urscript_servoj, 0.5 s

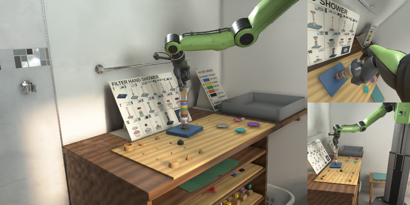R joints 27 40 56 -105 97, 402 -580 228, -12 9 -99, -57 -82 -1, 42, tips 15 8 125, 15 85 125, 7 44 63, -10 42 56. Torso joints 929. Base. Camera 876 575 427, -27 -94 -21, -96 29 -6
servoj([0.4635, 0.6914, 0.9855, -1.8277, 1.6854])
rq_move(145)
set_thumb([0.015, 0.008, 0.125])
set_index([0.015, 0.085, 0.125])
set_middle([0.007, 0.044, 0.063])
set_ring([-0.010, 0.042, 0.056])
set_torso([0.929])
set_base([0.000, 0.000, 0.0000])

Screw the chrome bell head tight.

servoj([0.6006, 0.6734, 0.7729, -1.8794, 1.9890])
rq_move(185)
set_thumb([0.016, 0.024, 0.124])
set_index([0.016, 0.066, 0.124])
set_ring([-0.010, 0.042, 0.057])
set_base([0.000, 0.000, -0.0002])
